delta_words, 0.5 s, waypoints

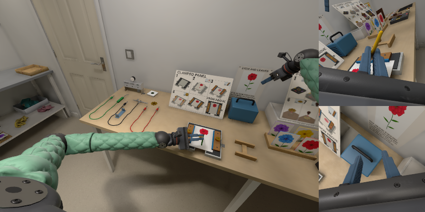R 646 352 751, -14 80 59, 89 -16 43, 40. L 217 548 483, 100 -1 7, 6 63 -78, 6. Base. Head 25 35. Camera 660, 0 58 81, 100 0 0

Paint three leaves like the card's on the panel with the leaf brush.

R right 0 L right 13 down 1 away 2 tipaway 0 close 6 B499500500
